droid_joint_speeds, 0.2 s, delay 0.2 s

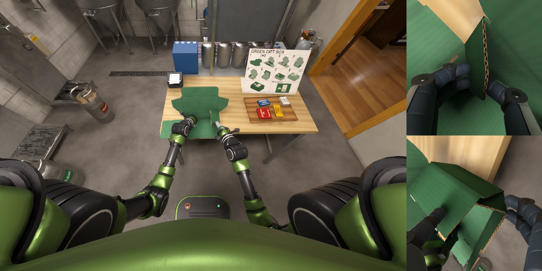R joints -15 -18 122 15 -24 158, 521 -93 93, 64 16 -75, -67 -37 -65, 85, tips 0 -51 146, 12 50 147, -12 51 147. L joints -15 4 96 16 -37 128, 642 87 24, 57 12 -81, 58 -76 29, 0, tips 0 3 144, 12 -13 145, -12 -11 143. Torso joints 593. Base. Camera 96 -1 782, 50 0 -87, -1 -100 0

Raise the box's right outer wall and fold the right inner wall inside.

[-0.05, 0.31, -0.11, -0.35, -0.53, 0.26, 0.58, 0.000, 0.061, -0.001, 0.000, -0.045, 0.000, 0.000, -0.048, 0.000, 0.00, 0.00, 0.00, 0.00, 0.00, 0.00, 1.00, 0.000, 0.000, 0.000, 0.000, 0.000, 0.000, 0.000, 0.000, 0.000, 0.000, 0.000, 0.000, 0.00]
